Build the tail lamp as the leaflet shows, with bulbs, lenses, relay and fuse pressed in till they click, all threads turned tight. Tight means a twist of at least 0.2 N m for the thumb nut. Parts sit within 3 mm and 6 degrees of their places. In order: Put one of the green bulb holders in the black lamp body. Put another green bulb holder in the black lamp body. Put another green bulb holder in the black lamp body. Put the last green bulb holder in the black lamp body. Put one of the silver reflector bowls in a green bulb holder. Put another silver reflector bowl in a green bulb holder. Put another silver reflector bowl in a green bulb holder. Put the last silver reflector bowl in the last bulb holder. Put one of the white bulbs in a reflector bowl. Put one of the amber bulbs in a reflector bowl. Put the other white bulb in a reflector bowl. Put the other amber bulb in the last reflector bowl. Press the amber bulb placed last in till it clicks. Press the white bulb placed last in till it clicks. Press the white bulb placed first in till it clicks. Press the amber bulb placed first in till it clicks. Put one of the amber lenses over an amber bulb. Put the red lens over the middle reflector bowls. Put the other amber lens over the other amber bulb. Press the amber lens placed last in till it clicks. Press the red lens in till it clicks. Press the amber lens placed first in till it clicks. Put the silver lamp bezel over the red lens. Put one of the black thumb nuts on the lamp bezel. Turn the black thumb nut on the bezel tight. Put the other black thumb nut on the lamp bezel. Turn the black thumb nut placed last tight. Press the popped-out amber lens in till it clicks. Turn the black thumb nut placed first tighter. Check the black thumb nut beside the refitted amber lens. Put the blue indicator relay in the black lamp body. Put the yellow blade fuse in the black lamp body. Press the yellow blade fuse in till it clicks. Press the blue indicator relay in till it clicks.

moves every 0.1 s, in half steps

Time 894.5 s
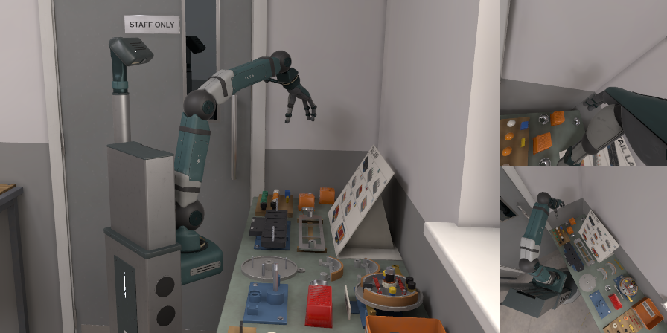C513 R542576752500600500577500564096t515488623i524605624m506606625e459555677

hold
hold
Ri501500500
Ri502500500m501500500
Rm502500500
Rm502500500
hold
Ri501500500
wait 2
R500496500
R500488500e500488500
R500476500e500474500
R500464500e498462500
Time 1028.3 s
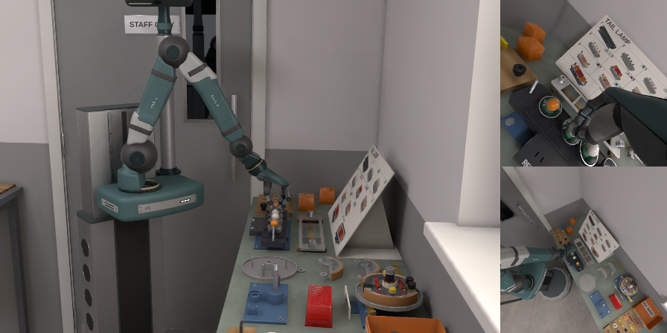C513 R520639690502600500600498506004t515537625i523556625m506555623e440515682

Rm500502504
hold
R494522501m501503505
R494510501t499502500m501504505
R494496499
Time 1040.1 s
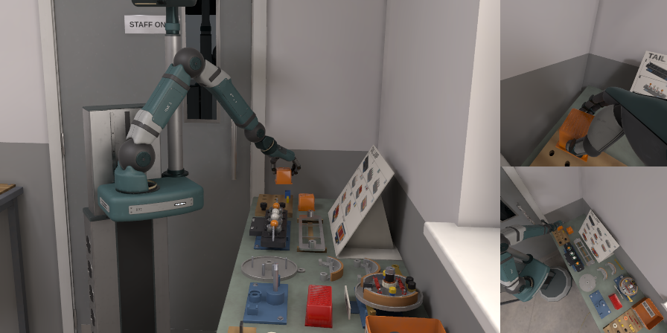C513 R533629765502587549600499498051t515513624i524579626m507579625e449524703

B500500422
Rt502521497i499489498 B500500420
B500500419
B500500421
B500500425
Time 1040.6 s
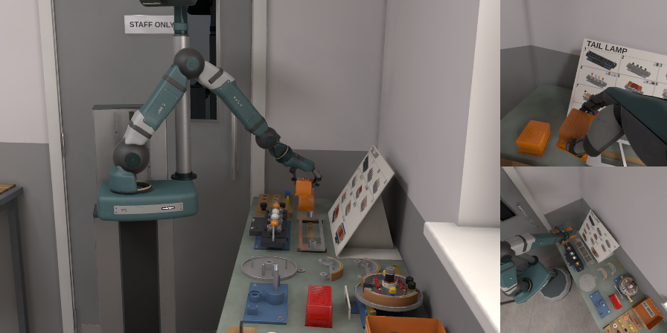C513 R548629725516587547595499470051t515513624i524578625m507579625e450524689

B500500430
B500500438
B500500447
B500500457
B500500469
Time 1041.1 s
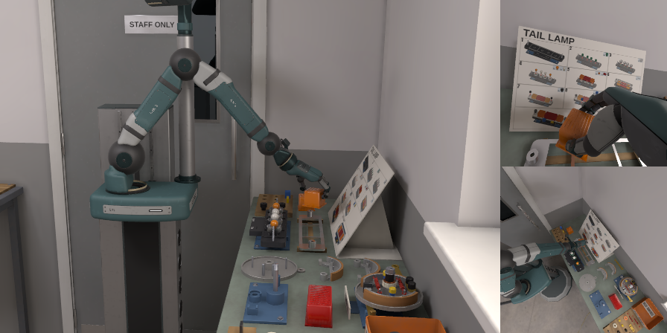C513 R552629693525587542587499450051t515513625i524578625m507579625e448524679

R500500502 B500500481
B501500492
R500500502 B509500499
B522500501
B537500501
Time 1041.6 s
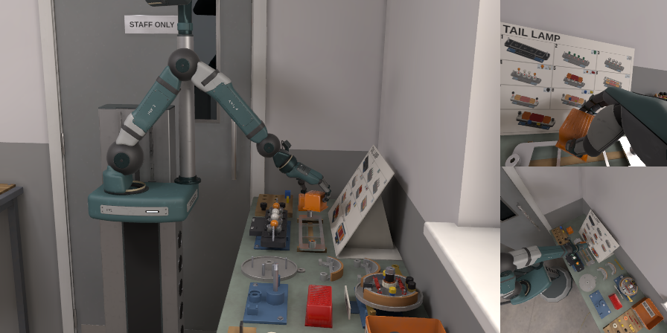C513 R552629685527587541585499447051t515513625i524578625m507579625e448524674

B549500501
B557500501
B561500501
B560500500
B556500500
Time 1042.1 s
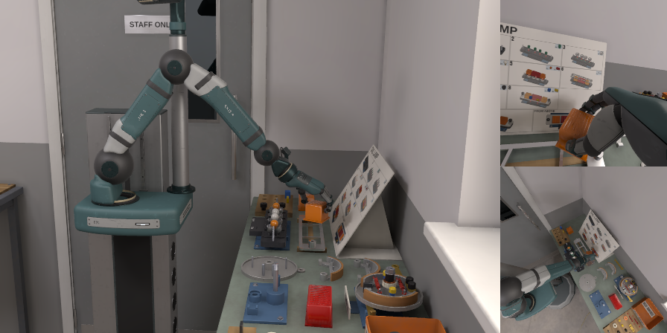C513 R549629656527587542585499447051t515513625i524578625m507579625e445524645

B547500500
B535500500
B520500500
B506500503
B500500514
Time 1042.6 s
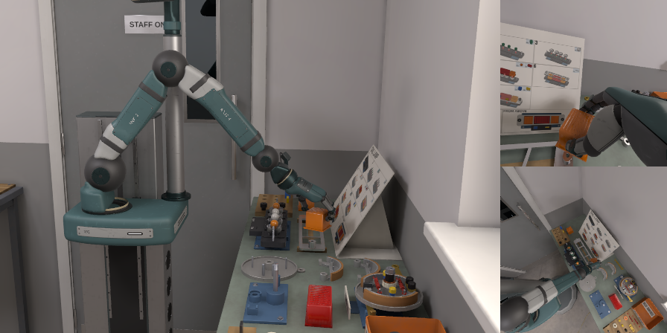C513 R548629640526587542585500447051t515513625i524578625m507579625e444524630

B499500531
R500498500 B500500548
R500498502 B500500560
B500500568
R498500502 B500500571
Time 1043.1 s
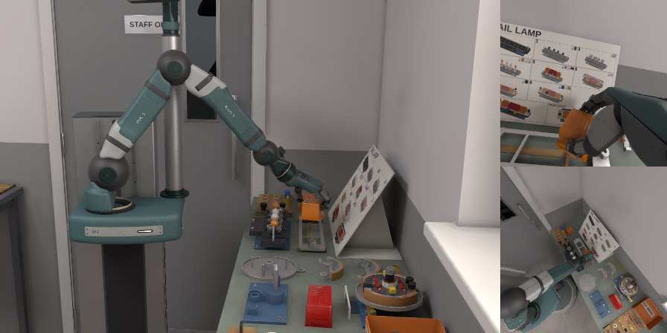C513 R546629667519587546593500463051t515513625i524578625m507579625e446524638

B500500568
B500500561
B500500549
R500500498 B500500535
B500500518
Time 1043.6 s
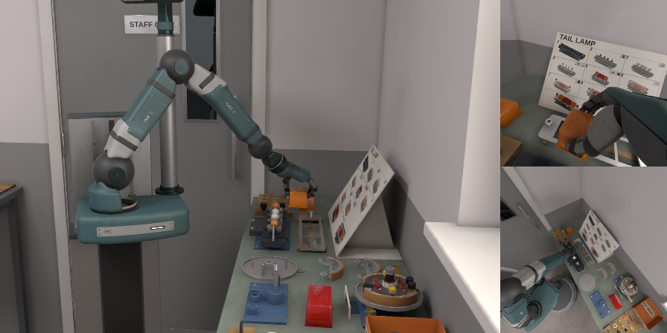C513 R538629696509587549598499482051t515513625i524578625m507579625e446524648

R500500498
R500498498
hold
hold
hold
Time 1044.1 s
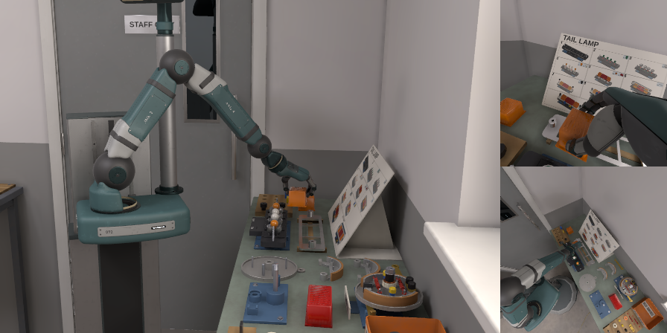C513 R538629697509587549599499483051t515513625i524578625m507579625e446524648

R493490503
R483480507500498500500
R462480518502496500500
R443490527502492500500
R434500532502490500500
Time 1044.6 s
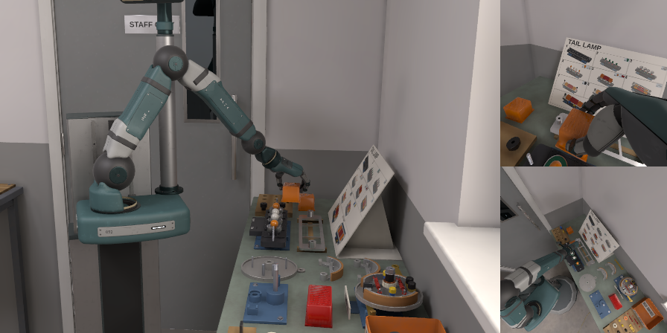C513 R531625700507586550599500486051t515513625i524578625m507579625e441521648

R438506532502492500500
R455514525504494501500
R475516514502496500500
R489512506
R495504503
